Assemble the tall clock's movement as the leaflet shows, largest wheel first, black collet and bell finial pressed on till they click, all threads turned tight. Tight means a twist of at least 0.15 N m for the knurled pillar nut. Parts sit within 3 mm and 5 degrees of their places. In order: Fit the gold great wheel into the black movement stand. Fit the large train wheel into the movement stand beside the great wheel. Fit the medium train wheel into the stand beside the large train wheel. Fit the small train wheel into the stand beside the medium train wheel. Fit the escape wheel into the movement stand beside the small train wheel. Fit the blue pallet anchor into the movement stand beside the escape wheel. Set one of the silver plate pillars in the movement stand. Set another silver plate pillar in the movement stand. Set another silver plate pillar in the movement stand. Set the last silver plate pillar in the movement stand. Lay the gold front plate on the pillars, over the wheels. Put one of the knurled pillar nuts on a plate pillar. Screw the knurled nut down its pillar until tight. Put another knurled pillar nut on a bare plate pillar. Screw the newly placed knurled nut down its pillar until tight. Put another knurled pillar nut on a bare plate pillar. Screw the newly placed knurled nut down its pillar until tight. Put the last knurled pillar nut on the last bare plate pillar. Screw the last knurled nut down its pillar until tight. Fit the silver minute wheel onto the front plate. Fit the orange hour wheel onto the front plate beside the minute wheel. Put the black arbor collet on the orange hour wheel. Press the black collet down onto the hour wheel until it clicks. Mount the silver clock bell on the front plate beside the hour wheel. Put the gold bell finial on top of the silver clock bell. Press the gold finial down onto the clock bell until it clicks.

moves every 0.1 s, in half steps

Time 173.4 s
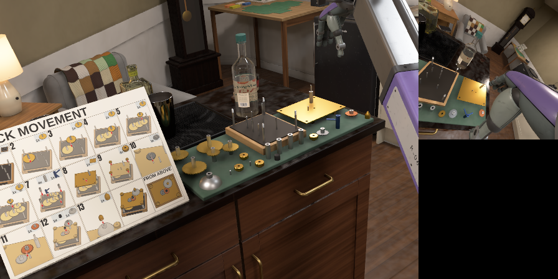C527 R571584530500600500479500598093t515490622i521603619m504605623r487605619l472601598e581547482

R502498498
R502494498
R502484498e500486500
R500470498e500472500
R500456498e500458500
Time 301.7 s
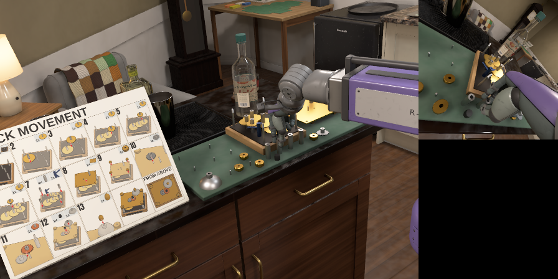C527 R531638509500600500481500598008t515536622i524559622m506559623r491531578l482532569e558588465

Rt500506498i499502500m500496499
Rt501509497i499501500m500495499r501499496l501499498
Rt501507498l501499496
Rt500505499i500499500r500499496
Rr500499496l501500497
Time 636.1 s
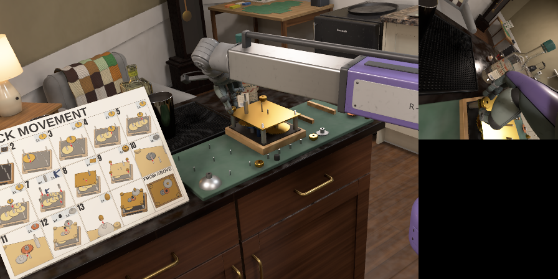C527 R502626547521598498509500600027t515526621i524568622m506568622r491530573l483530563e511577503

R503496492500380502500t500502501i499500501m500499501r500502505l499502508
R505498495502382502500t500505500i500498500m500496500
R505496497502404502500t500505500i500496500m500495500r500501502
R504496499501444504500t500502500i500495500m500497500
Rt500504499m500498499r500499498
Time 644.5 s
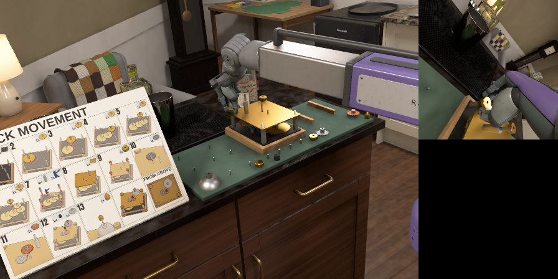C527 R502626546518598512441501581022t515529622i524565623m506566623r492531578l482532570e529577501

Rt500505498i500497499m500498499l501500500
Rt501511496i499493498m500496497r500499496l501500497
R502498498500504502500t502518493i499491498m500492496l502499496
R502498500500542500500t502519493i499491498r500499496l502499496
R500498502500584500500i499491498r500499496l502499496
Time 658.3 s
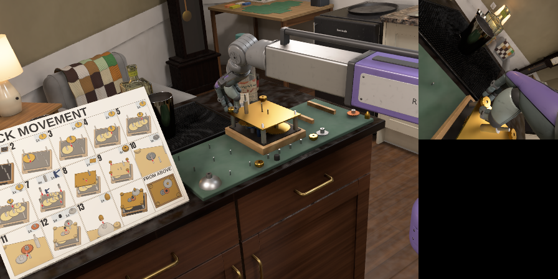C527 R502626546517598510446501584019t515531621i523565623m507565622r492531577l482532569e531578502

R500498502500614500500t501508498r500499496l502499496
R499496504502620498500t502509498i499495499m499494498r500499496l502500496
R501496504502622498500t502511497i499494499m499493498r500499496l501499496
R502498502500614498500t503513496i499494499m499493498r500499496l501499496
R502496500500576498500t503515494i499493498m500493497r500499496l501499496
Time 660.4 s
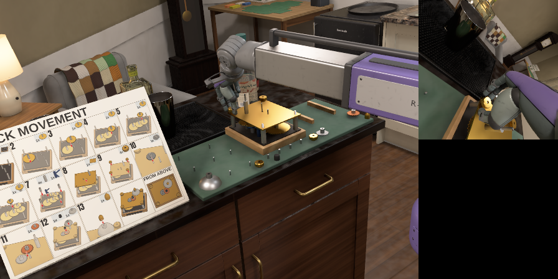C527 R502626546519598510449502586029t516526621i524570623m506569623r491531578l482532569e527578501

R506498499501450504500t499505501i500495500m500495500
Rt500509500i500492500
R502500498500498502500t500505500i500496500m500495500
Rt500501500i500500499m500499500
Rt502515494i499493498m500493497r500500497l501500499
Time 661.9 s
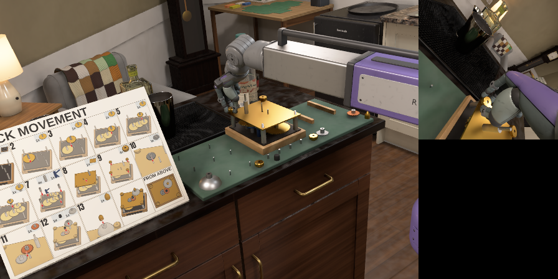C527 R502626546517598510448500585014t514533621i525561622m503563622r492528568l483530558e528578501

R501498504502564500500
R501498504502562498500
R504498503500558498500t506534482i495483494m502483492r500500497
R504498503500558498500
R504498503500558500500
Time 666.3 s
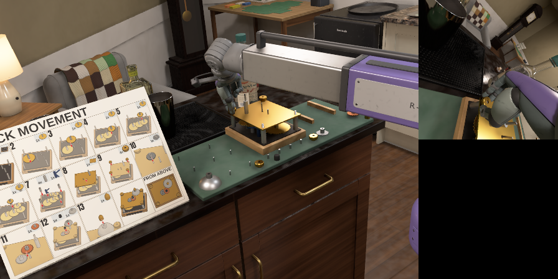C527 R502626546520598502488500599016t516532621i524563622m505564622r492530573l484531564e517578501

Rt503530485i497483495m500485493r500499496l501499496
R504498501500510500500t504533482i497481494m499483492r500499496l500499496
R504498501500526500500i497480493r500499496
R504498501500538500500m500483492r500499496l500501498
R502498502500542500500r500500496
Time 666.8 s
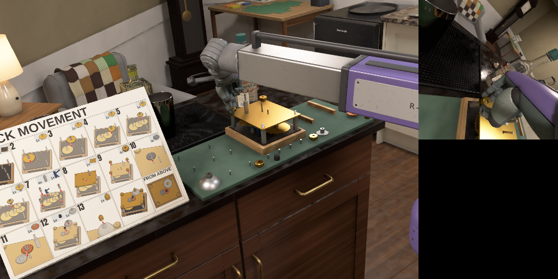C527 R502626546520598499503500600015t516533621i525562623m505563621r492528568l484530558e514578502

R504498501500542498500
R504498501500542498500t504530485i496484495m500486494r500500497l500500499
R504498501500542498500t505534482i495481494m499484493r500500497
R504498501500544500500
R504498501500534500500i496480493r500501498
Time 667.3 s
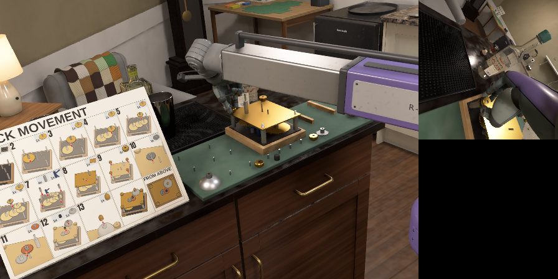C527 R501626547519598492539500592016t514533621i523563623m505563622r492528565l483531556e504578507

R504498499498518500500t506533482m501485493r500501498
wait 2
R504498499
Rt505526488i498485495m499488495
Rt501509497i499495499m500496499r500500499
Rt500499500i500501500m500501500r500500501
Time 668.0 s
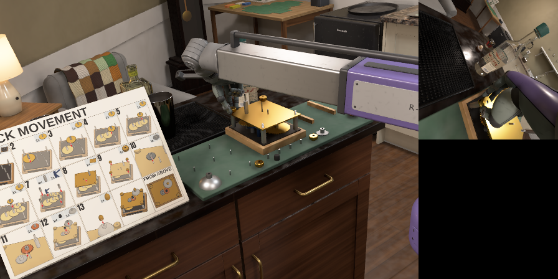C527 R502626547518598490546500589018t514531621i523564623m506564622r492529564l483531556e502578508

Rr499500500
Ri500501500m500501500r500500499
Rt500500499m500501500r500500499
Rt500498500i500503500m500503500
Rt500492500i500507500m500507500r500500503l500500503
Rt501492501i500507500m500507501r500499505l500500508
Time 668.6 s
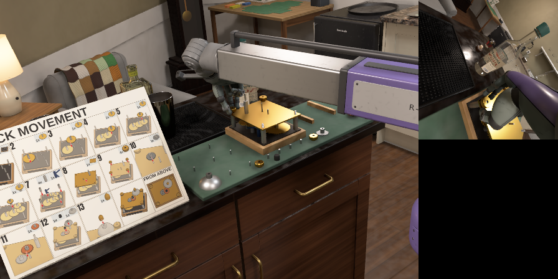C527 R502627547518598490546500589030t514525621i523570623m506570622r492529566l483530558e502578508

Rt501496501i500503500r499501509l500500507
Rm500501501l499501509
Rm500499500
Rr500501503l500501505
Rr500501502
Rt500501500r500501502l500501502
Rl500501502
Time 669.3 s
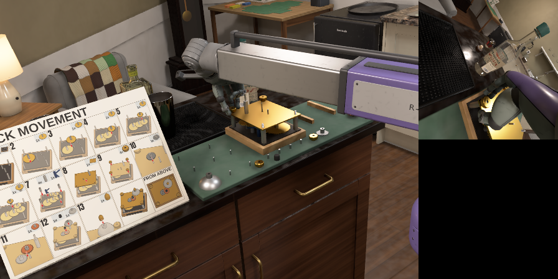C527 R502627547518598490546500589034t515523622i523572623m506572623r491531577l482532569e502578508

R502486498r500501501
R502466498
R505444493502498500500t500499500
R507426481502496500500
R512430465502488502500
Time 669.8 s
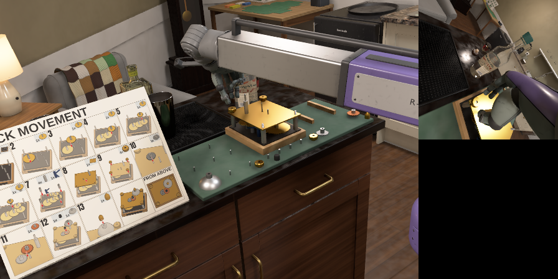C527 R502615544518598491544500590034t515523622i523572623m506572623r492532578l482532570e503570507

R516454452501474506500
R521478437503464509500
R525490423502462511500
R526496417502462511500
R528500417502460511500
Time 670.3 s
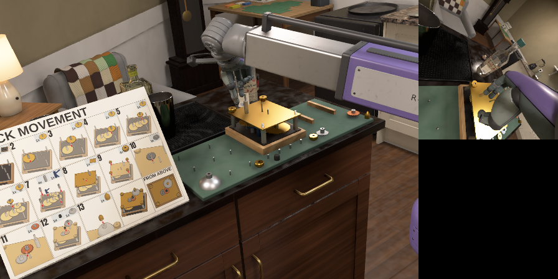C527 R507611528512599498515500599034t515523622i523572623m506572623r492532578l482532570e518564487

R527508419500462510500
R525516425500464510500
R521526435499470508500
R520536442499478506500
R518544450499484506500
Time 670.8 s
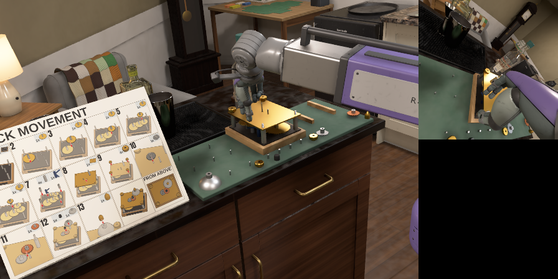C527 R512618511506600501488500599034t515523622i523572623m506572623r492532578l482532570e535570469

R517548456499484504500
R515550458497484504500
R515550458497486504500
R515552458497486504500
R515550460499486504500
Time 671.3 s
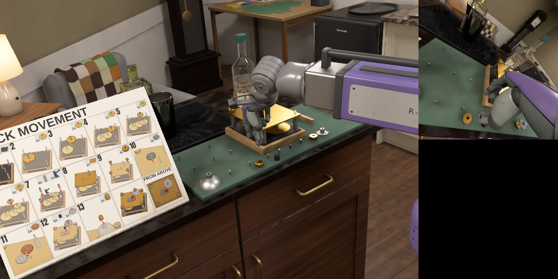C527 R515631500503600501475500597034t515523622i523572623m506572623r492532578l482532570e544581460

R514544466499486504500
R510532473499490504500
R507520483499494504500
R504510488500496502500
R505506495
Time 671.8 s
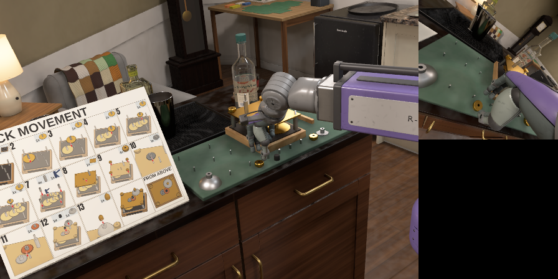C527 R517638495500600501469499595034t515523622i523572623m506572623r492532578l482532570e549587455

hold
R502500498
hold
hold
hold
R500514500498498500500
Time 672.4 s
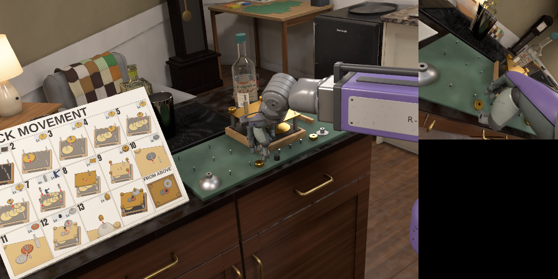C527 R517638495500600501469500595034t515523622i523572623m506572623r492532578l482532570e549588454

R496526499
R496530499
R498522498
R502514498
R502506500
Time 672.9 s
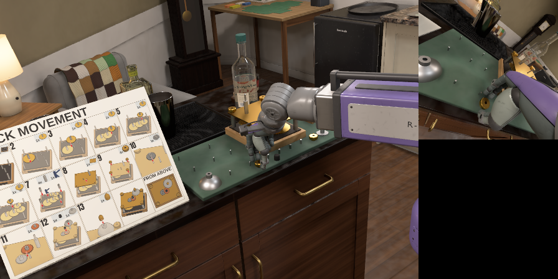C527 R516644494501600500468501595034t515523622i523572623m506572623r492532578l482532570e549592455

hold
R502502500
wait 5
R502500500
hold
hold
Rt500502500i500498500m500498500
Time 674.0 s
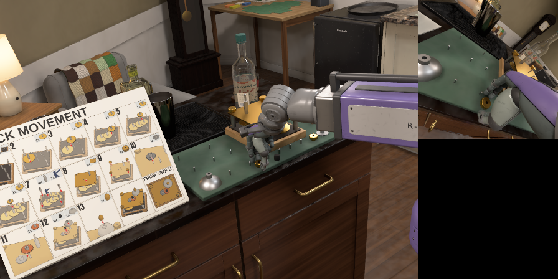C527 R516645495500600500468500595034t515523622i523571623m506572623r492532578l482532570e548593455

Rt500505500i500495500m500495500
hold
Rt500505500i500495500m500495500
Rt500501500i500495500m500495500
Rt500499500i500495500m500495500
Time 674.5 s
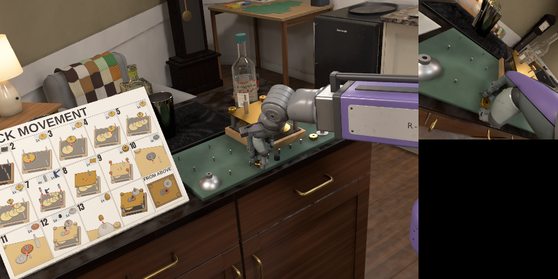C527 R516645495501600500468500595023t515527622i523564623m506565623r492532578l482532570e549593455

Ri500495499m500495500
Ri500495499m500495500
Ri500501500m500495500
Rm500495500
Rt501506499i500501500m500499499
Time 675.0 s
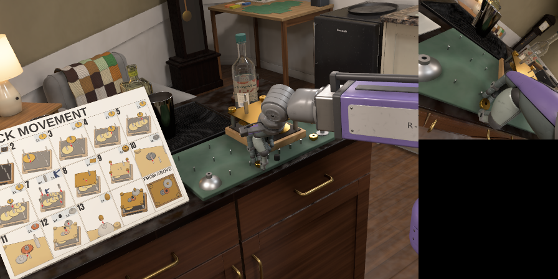C527 R516645495501600500468500595022t515525622i523562623m507560624r492532578l482532570e548593455

Rt501511498i500498500m500497498r500499497l501500498
Rt501514496i499496499m499495497r500499496l502499496
Rt501511497i499496499r500499496
Rt501510497m500494498r500499496l502499496
Rt501511497i500496499m500493498r500499496l501499496
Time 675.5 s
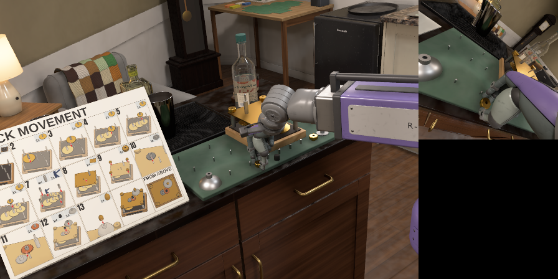C527 R516645495501600500468500595018t515527622i523561622m506560623r492530574l483531565e548593455

Rr500499496l501499496
Rr500499496l501499496
R502490502500498502500r500499496
R503470505500492502500r500499496l500500498
R505456507500484500500r500499496
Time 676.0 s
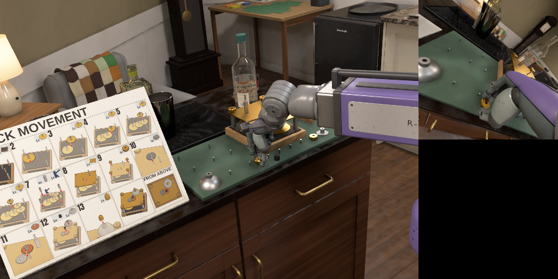C527 R516641495500600500464500593018t515528622i524561622m506560623r492529568l484530559e549591455

R506454511500472500500
R506458515500464500500t500511497i499495499r500500496l500501499
R507458517500460502500
R507458517500460502500
R507458517500460502500
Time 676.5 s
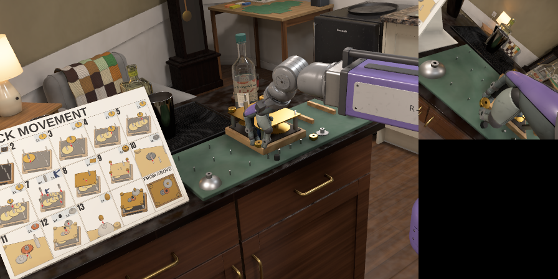C527 R517631499500600500437500578018t515528622i524561623m506560623r492528565l483530557e556583462

R507462517500460500500r500500497l501501500
R507466517500460500500
R507472517500460500500
R507474519500460502500
R509480520500460502500
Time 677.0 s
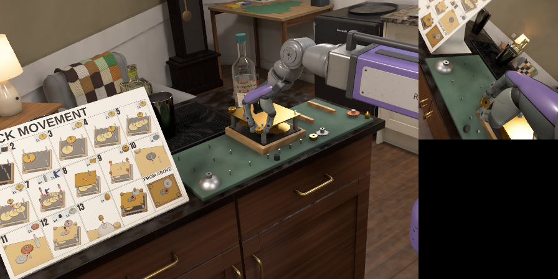C527 R518624504500600500414500551018t514528622i524561623m506560623r492528564l483531556e560576473

R507482519500460500500
R507486517500460500500
R507490519500460500500
R509494520500460502500
R509496520500460502500
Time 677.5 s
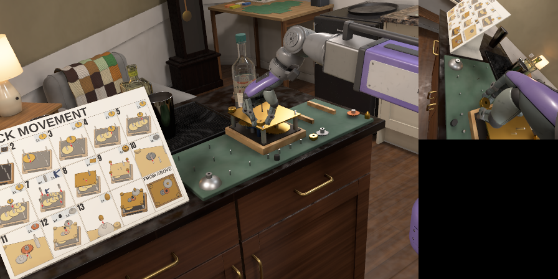C527 R519621509500600500402500518018t514528622i524561623m506560623r492528564l483531556e563574486

R507498519500460500500
R507498519500460500500
R508498515500460500500
R508498513500462500500
R506500513498468500500
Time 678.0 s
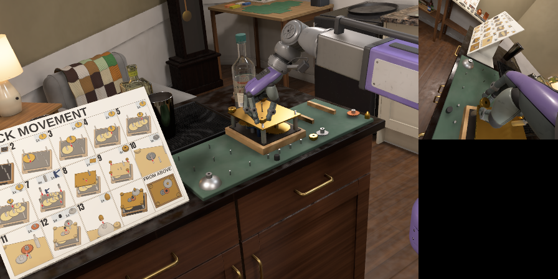C527 R521621513500600501401500484018t514528622i524561623m506560623r492528564l483531556e562574499

R506500515498476500500
R506502513500486500500
R505502509500492500500
hold
R504500501500498500500
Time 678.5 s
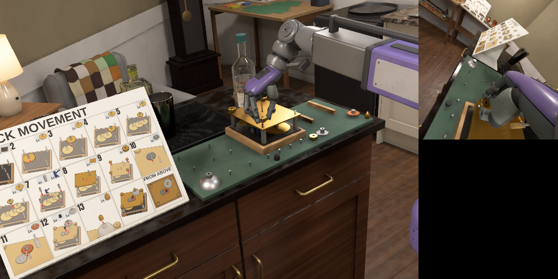C527 R521622515500600500404500474018t514528622i524561623m506560623r492528564l483531556e561574505

hold
hold
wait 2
R500504500
R500510500
R504516499
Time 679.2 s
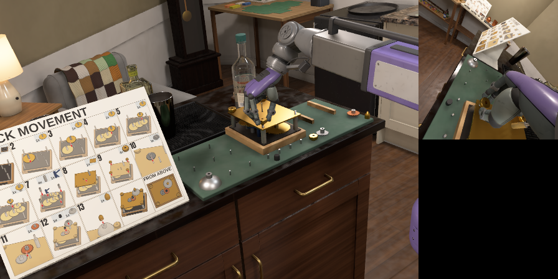C527 R521624516500600500404500473018t514528622i524561623m506560623r492528564l483531556e561576505

R507514497
R507508497
hold
hold
R504500499500546498500i499494498m500492496
